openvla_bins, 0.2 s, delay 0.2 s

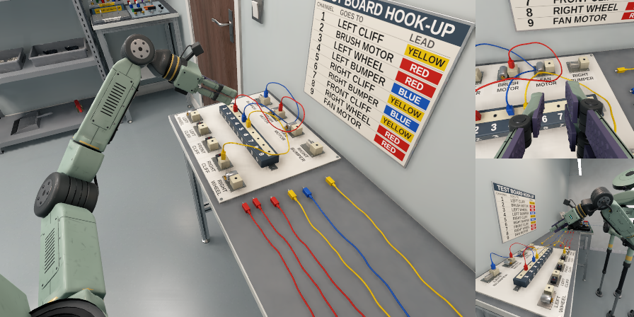R -32 -181 785, 82 27 50, 24 63 -74, 22. Base. Camera 593, -4 -75 -66

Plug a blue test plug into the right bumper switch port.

147 142 117 130 135 168 47 128 128 128
